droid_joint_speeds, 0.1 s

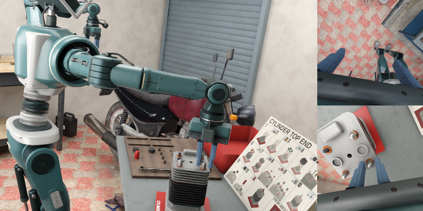R joints 64 103 -70 70 -83 86 109, 253 -710 202, 0 0 -100, 63 -77 0, 24. L joints -9 120 26 112 123 -92 32, 356 348 371, 0 0 -100, 0 -100 0, 110. Torso joints 485. Base. Camera -396 -1345 592, 57 78 -26, 82 -56 12

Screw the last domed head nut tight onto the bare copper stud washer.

[0.01, -0.01, 0.07, 0.00, -0.04, 0.07, 0.02, 0.78, -0.01, 0.00, 0.00, -0.01, 0.00, 0.00, -0.01, 0.00, 0.000, 0.000, 0.000, 0.00]
